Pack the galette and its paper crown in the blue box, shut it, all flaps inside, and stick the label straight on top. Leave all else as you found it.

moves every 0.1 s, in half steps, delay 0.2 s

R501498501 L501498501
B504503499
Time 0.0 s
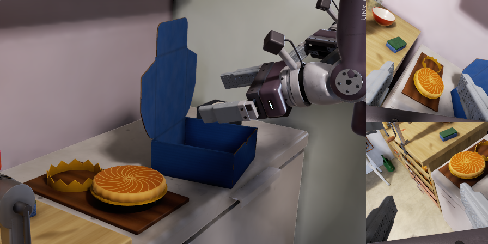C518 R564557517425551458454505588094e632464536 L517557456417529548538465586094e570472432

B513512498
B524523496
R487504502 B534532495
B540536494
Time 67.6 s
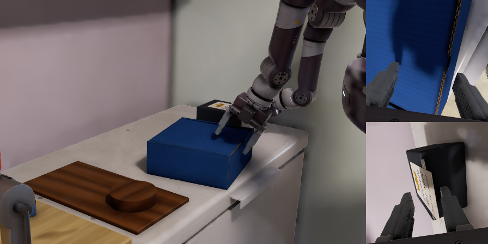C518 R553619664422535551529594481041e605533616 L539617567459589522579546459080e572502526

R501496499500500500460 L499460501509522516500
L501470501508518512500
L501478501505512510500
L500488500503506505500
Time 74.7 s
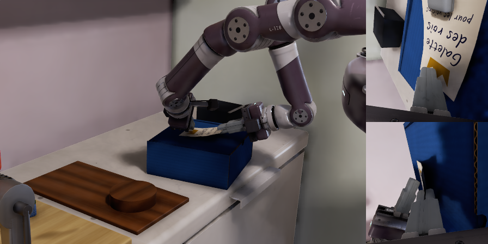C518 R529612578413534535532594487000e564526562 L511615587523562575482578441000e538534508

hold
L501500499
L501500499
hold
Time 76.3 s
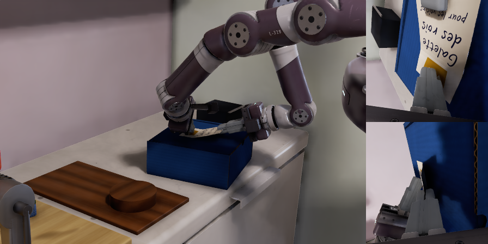C518 R529612578413534535532594487000e564526562 L511617587523562575482578441000e538536508

hold
L501502499
hold
hold
R503498497500500500512
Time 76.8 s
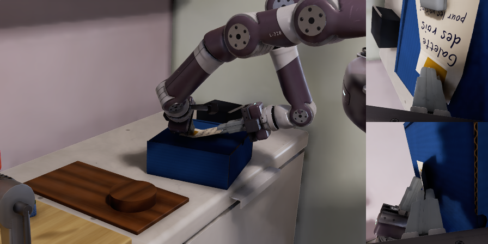C518 R529612578413534535532594487000e564526562 L511617587523562575482579441000e538537508

hold
hold
hold
R507496498
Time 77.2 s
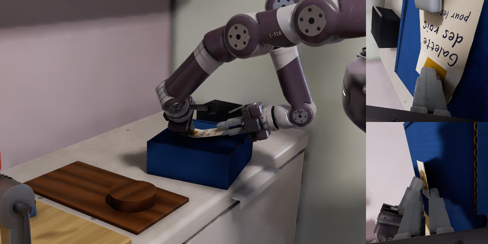C518 R529612578413534535532594487012e564526562 L511617587523562575482579441000e538537508

R511494497
R521490495
R532486494
R543478503500502500500 L503494497
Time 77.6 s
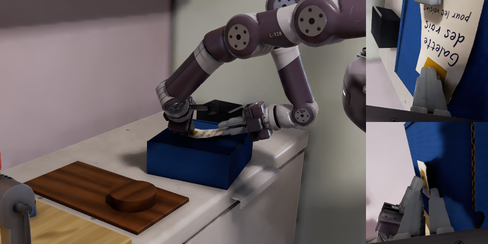C518 R531611578413535535532594487013e565525562 L511617587523562575482579441000e538537508

R549472517497506497500 L507484495
R549466535497508495500 L522476490
R547462553497510492500 L544478483
R548462567497510492540 L550490480500500500500
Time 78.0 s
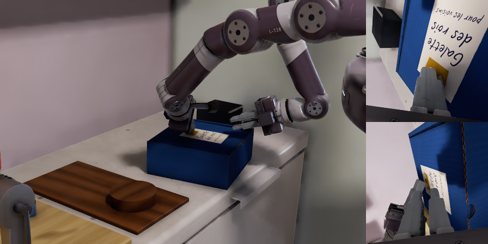C518 R541606582415537537534593485013e568520568 L513615586523562575482579441000e538532508

R545466572495512490540 L539506484
R544468577495512490540 L522518490
R541472577494512489540 L507522495
R540474573494512489524 L500516497
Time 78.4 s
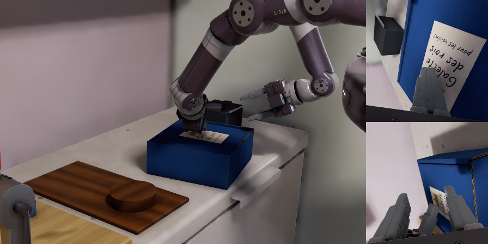C518 R550599597421545542539590479070e580508586 L520616583522562575482578441000e540526509

R536476564495512490500 L501506496
R530480551495510493500 L504496496
R520488534498506496500 L508484494
R511492518500504497500 L521478489
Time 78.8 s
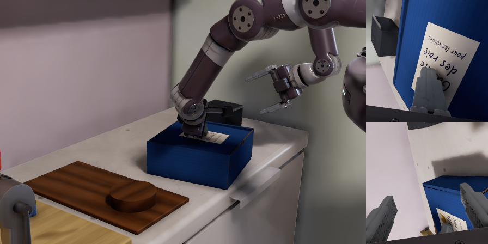C518 R558594611428552546543586472094e593497595 L520617583523562575482579441000e540528509

R506494505 L541478481
L548492479
L537506485
L522516490
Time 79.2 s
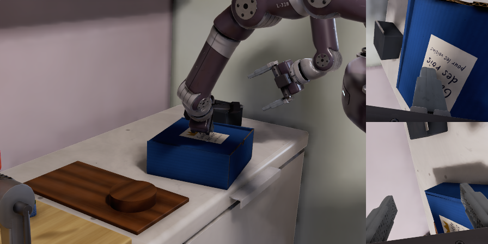C518 R559593614429553547544585471094e595495596 L527614580522562575482578441000e542521509

L510520495
L503518497
hold
hold
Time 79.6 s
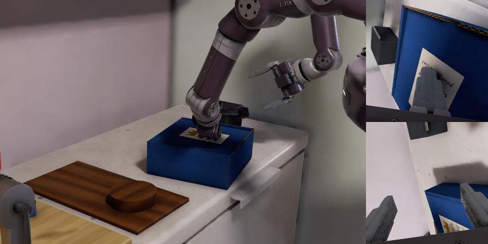C518 R559593614429553547544585471094e595495596 L530618580523562575482579441000e543523510

hold
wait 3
R500498497
R497498497
hold
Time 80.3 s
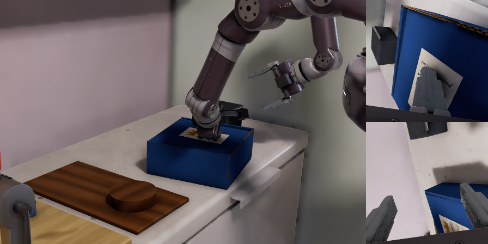C518 R559593614429553547544585471094e595495596 L530618580523561576482579441000e542523510

hold
hold
L501498496
L501490496
L502474491
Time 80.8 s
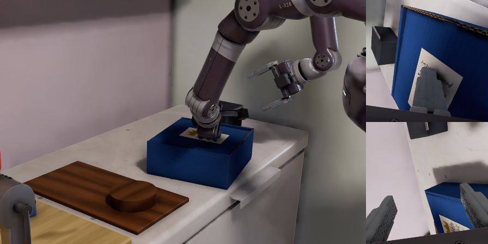C518 R559593614429553547544585471094e594495596 L530618580523562575482579441000e542523510

L503458487500498500500
L506446476501496501500
L508440464503492500540
L511442451501486499540
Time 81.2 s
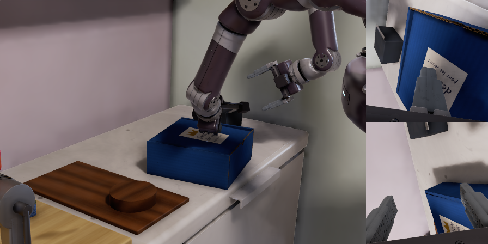C518 R558593614429553547544585471094e594495596 L530610577521562576483579441000e543515508

R503498497 L513446440500480500540
L517448432500472500540
L519452431501468499540
L517458432501470499515
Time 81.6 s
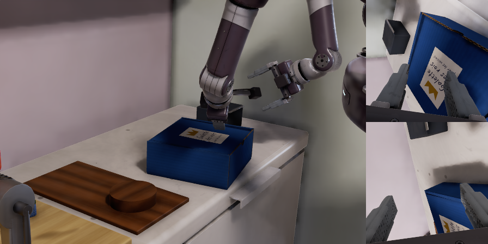C518 R559594614429553547544585471094e594495596 L532600568512561578490579439067e545503504

L515466441500474500500
L510474458500480500500
L507484471499486499500
L503492484
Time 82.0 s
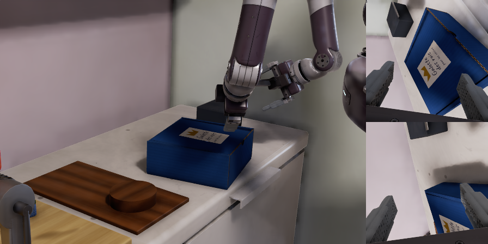C518 R559593614429553547544585471094e594495596 L535592554494561579504579439094e552489496

L502496494500498500500
L501498499
hold
hold
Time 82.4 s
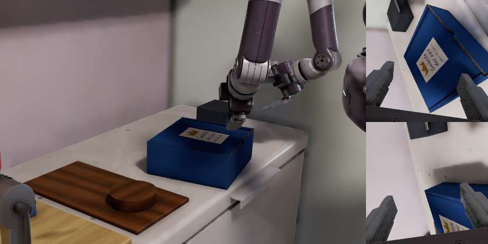C518 R559594614429553547544585471094e594495596 L535591553492562578506579439094e553488495

hold
hold
hold
hold
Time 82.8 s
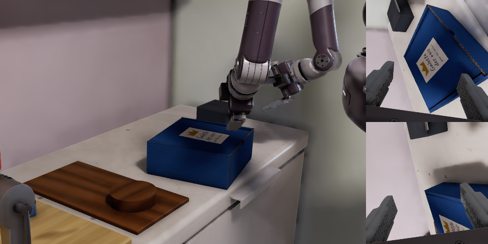C518 R559593614429553547544585471094e594495596 L535591553492562578506579439094e553488495

hold
hold
hold
hold
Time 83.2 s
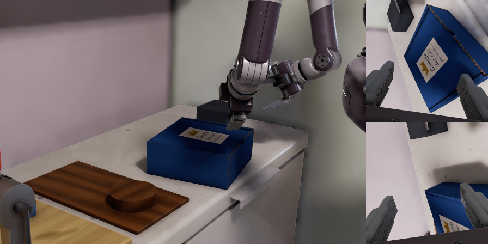C518 R559593614429553547544585471094e594495596 L535591553492562578506579439094e553488495

done
